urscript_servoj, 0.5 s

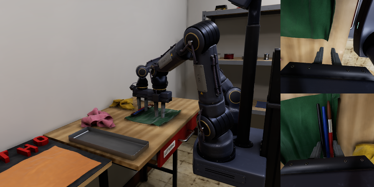R joints -28 47 0 73 -19 70 -53, 518 1 837, 0 0 -100, 100 -2 0, 35. L joints -30 7 -7 118 -20 64 -56, 335 142 872, 0 0 -100, -100 -2 0, 22. Torso joints 358. Base. Camera -106 1013 1219, 52 -82 -24, -85 -53 -3
servoj([-0.4866, 0.8162, -0.0001, 1.2823, -0.3258, 1.2241, -0.9266]) # right
rq_move(175) # right
servoj([-0.5278, 0.1287, -0.1208, 2.0593, -0.3405, 1.1180, -0.9707]) # left
rq_move(203) # left
set_torso([0.358])
set_base([0.000, 0.000, 0.0000])

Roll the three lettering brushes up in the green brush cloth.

servoj([-0.5311, 0.6943, 0.0113, 1.5194, -0.3312, 1.1366, -0.8571]) # right
rq_move(182) # right
set_base([0.000, 0.000, 0.0002])
